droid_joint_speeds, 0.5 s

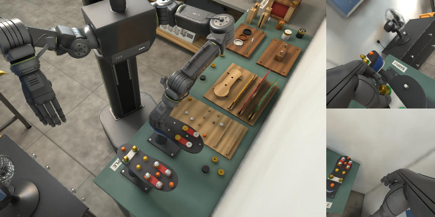R joints 6 122 25 100 -64 76 -158, 434 -368 476, 0 0 -100, 100 0 0, 81, tips 13 -10 103, 18 89 104, 3 90 105, -11 90 102, -24 88 86. L joints 103 21 -104 97 106 -43 -7, 479 -74 199, 0 0 -100, -20 98 0, 13, tips 13 -21 105, 13 -58 106, 5 -36 61, -8 -34 55, -18 -33 49. Torso joints 661. Base. Camera 891 -315 1015, -47 30 -83, 52 85 2

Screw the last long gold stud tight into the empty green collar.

[0.00, 0.00, 0.00, 0.00, 0.00, 0.00, 0.00, 0.00, 0.000, 0.000, 0.000, 0.000, 0.000, 0.000, 0.000, 0.000, 0.000, 0.000, 0.000, 0.000, 0.000, 0.000, 0.000, 0.20, 0.34, 0.01, 0.34, 0.10, -0.08, 0.03, 0.79, 0.000, 0.003, 0.000, 0.000, -0.003, -0.002, 0.000, 0.000, 0.000, 0.000, 0.000, 0.000, 0.000, 0.000, 0.000, 0.000, 0.000, 0.000, 0.000]
